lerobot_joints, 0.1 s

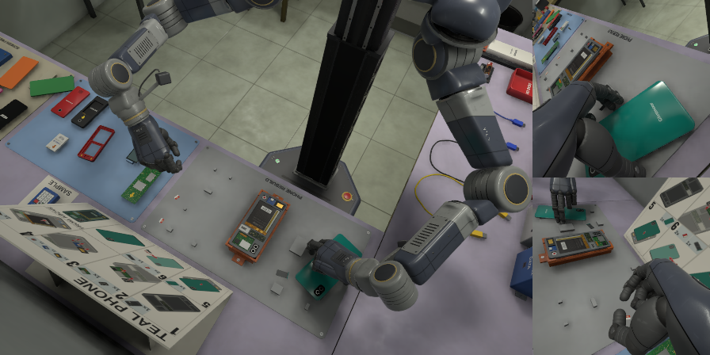R joints 67 61 -76 88 96 -78 -23, 458 -219 117, -28 29 -91, 71 70 0, 4, tips 17 33 106, 18 61 108, 6 43 74, -10 41 66, -21 39 59. L joints 51 63 -86 68 101 -84 -94, 466 215 14, 0 0 -100, 30 95 0, 90, tips 15 5 124, 24 -99 125, 6 -99 125, -10 -40 66, -21 -39 60. Torso joints 609. Base. Camera 774 166 880, -44 -21 -87, -50 86 5
{"right_j1.pos": 67.2, "right_j2.pos": 60.6, "right_j3.pos": -76.4, "right_j4.pos": 87.6, "right_j5.pos": 96.5, "right_j6.pos": -77.5, "right_j7.pos": -23.1, "right_grip.pos": 4, "right_thumb_x.pos": 17.2, "right_thumb_y.pos": 33.3, "right_thumb_z.pos": 106.5, "right_index_x.pos": 18.4, "right_index_y.pos": 60.7, "right_index_z.pos": 107.6, "right_middle_x.pos": 6.0, "right_middle_y.pos": 43.4, "right_middle_z.pos": 74.0, "right_ring_x.pos": -10.1, "right_ring_y.pos": 40.7, "right_ring_z.pos": 66.2, "right_little_x.pos": -21.1, "right_little_y.pos": 39.3, "right_little_z.pos": 59.4, "left_j1.pos": 50.8, "left_j2.pos": 62.7, "left_j3.pos": -86.3, "left_j4.pos": 68.1, "left_j5.pos": 100.7, "left_j6.pos": -84.2, "left_j7.pos": -93.8, "left_grip.pos": 93, "left_thumb_x.pos": 15.0, "left_thumb_y.pos": 5.5, "left_thumb_z.pos": 124.0, "left_index_x.pos": 23.7, "left_index_y.pos": -99.4, "left_index_z.pos": 125.2, "left_middle_x.pos": 5.9, "left_middle_y.pos": -98.8, "left_middle_z.pos": 125.0, "left_ring_x.pos": -10.1, "left_ring_y.pos": -40.4, "left_ring_z.pos": 65.7, "left_little_x.pos": -21.4, "left_little_y.pos": -38.9, "left_little_z.pos": 59.6, "t1.pos": 609.5, "forward.pos": 0.0, "left.pos": 0.0, "turn_left.pos": 0.0}

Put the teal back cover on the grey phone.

{"right_j1.pos": 67.1, "right_j2.pos": 60.6, "right_j3.pos": -76.4, "right_j4.pos": 87.6, "right_j5.pos": 96.5, "right_j6.pos": -77.5, "right_j7.pos": -23.1, "right_grip.pos": 4, "right_thumb_x.pos": 16.9, "right_thumb_y.pos": 33.2, "right_thumb_z.pos": 106.9, "right_index_x.pos": 18.4, "right_index_y.pos": 60.4, "right_index_z.pos": 107.5, "right_middle_x.pos": 6.0, "right_middle_y.pos": 43.5, "right_middle_z.pos": 74.2, "right_ring_x.pos": -10.2, "right_ring_y.pos": 40.8, "right_ring_z.pos": 66.3, "right_little_x.pos": -21.4, "right_little_y.pos": 39.7, "right_little_z.pos": 59.0, "left_j1.pos": 50.8, "left_j2.pos": 62.7, "left_j3.pos": -86.3, "left_j4.pos": 68.1, "left_j5.pos": 100.6, "left_j6.pos": -84.2, "left_j7.pos": -93.7, "left_grip.pos": 83, "left_thumb_x.pos": 15.0, "left_thumb_y.pos": -1.0, "left_thumb_z.pos": 124.0, "left_index_x.pos": 23.7, "left_index_y.pos": -93.9, "left_index_z.pos": 125.2, "left_middle_x.pos": 5.9, "left_middle_y.pos": -93.8, "left_middle_z.pos": 125.0, "left_ring_x.pos": -10.2, "left_ring_y.pos": -40.4, "left_ring_z.pos": 65.3, "left_little_x.pos": -20.6, "left_little_y.pos": -38.8, "left_little_z.pos": 59.5, "t1.pos": 609.4, "forward.pos": 0.1, "left.pos": 0.1, "turn_left.pos": 0.0}
